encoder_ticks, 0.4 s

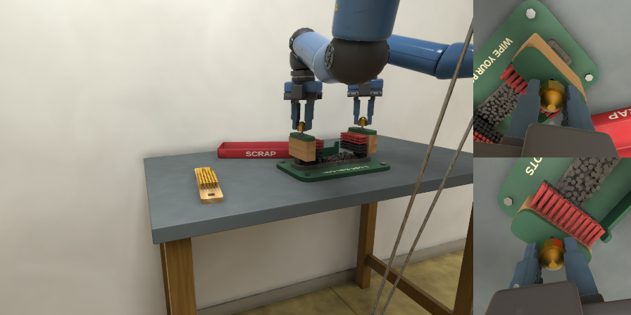R joints -16 9 99 0 -108 -121, 471 -108 961, -1 0 -100, 69 73 -1, 27. L joints -16 9 99 0 -108 142, 473 107 961, 0 0 -100, 81 59 0, 27. Torso joints 812. Base. Camera -257 553 1083, 92 -31 -25, -33 -94 -3
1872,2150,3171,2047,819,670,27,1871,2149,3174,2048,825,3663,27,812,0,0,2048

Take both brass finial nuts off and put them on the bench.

1871,2148,3183,2046,813,1178,16,1871,2149,3179,2046,818,3160,16,812,0,0,2048
